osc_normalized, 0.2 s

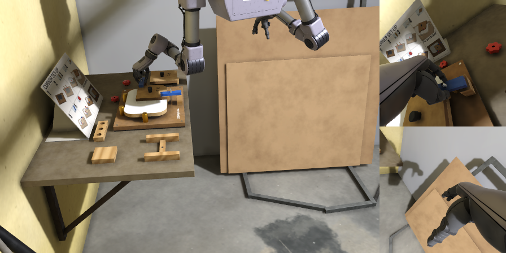R 384 -324 206, 0 -1 -100, 100 8 0, 96, tips 15 -12 123, 26 105 124, 5 106 126, -11 40 66, -27 38 59. L 393 377 71, 0 0 -100, -13 -99 0, 9, tips 13 -29 124, 22 -62 126, 5 -45 63, -12 -43 55, -28 -40 51. Base. Camera -1470 836 876, 81 -31 -50, -38 -92 -5

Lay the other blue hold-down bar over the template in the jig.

[0.000, 0.000, 0.000, 0.000, 0.000, 0.000, -1.00, 0.000, 0.000, 0.000, 0.000, 0.000, 0.000, 0.000, 0.000, 0.000, 0.000, 0.000, 0.000, 0.000, 0.000, 0.000, 0.000, -0.005, -0.010, -0.001, 0.002, 0.028, 1.00, 0.009, -0.001, -0.001, 0.000, 0.000, 0.000, 0.000, 0.000, 0.000, 0.000, 0.000, 0.000, 0.000, 0.000, 0.000, 0.000, 0.000, 0.000]
